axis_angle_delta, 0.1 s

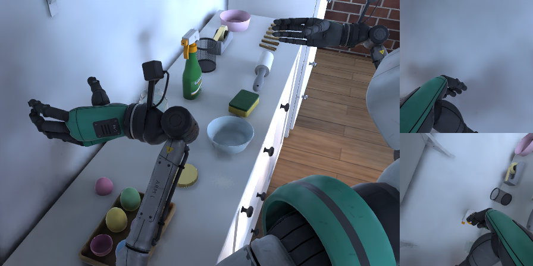R 625 -116 1087, -2 99 15, 97 5 -22, 96, tips 15 -12 123, 21 106 124, 4 106 125, -13 107 122, -28 104 102. L 472 468 1144, 96 29 -4, 29 -96 4, 94, tips 15 8 124, 21 -100 125, 4 -101 125, -12 -102 122, -28 -101 104. Camera -112 463 1529, 68 -30 -67, -40 -92 0

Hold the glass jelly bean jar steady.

right position: 0.6 2.0 -1.1; rotation: -0.94 -0.12 -0.32 3.1
left position: 2.3 -1.9 -4.5; rotation: -0.24 0.81 -0.54 9.3; gripper: 8.3; thumb: 0.0 -1.2 0.2; index: 0.0 0.6 0.1; middle: 0.0 0.2 0.0; ring: 0.0 0.1 0.0; little: 0.0 0.2 0.2
